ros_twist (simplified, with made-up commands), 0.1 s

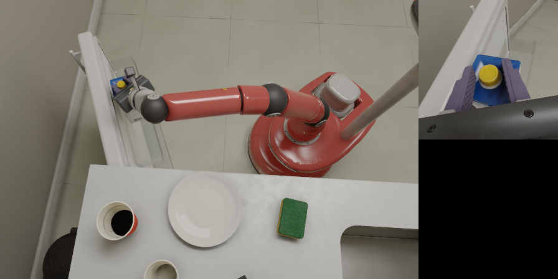R 594 -447 239, 4 -87 -50, -100 -5 0, 35. Camera 704 112 1120, -21 -25 -95, -75 66 -1

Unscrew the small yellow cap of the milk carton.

twist: {linear: {x: 0.000, y: 0.000, z: 0.000}, angular: {x: 0.03, y: 0.04, z: 0.00}}
gripper: {position: 0.000}
